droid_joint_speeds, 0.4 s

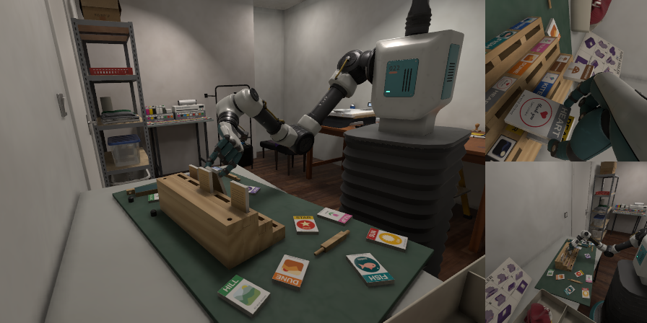R joints 32 18 97 54 -83 -98, 614 -237 171, 75 -2 -67, -4 100 -7, 34, tips 15 13 124, 15 78 125, 6 45 63, -10 42 56, -22 42 51. Torso joints 395. Base. Camera 963 324 387, -59 -75 -29, -78 63 -4

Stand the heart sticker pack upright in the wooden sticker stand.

[0.02, -0.03, -0.06, -0.03, -0.05, -0.03, 0.81, 0.000, 0.000, 0.000, 0.000, 0.000, 0.000, 0.000, 0.000, 0.000, 0.000, 0.000, 0.000, 0.000, 0.000, 0.000, 0.000, 0.000, 0.000, 0.000]
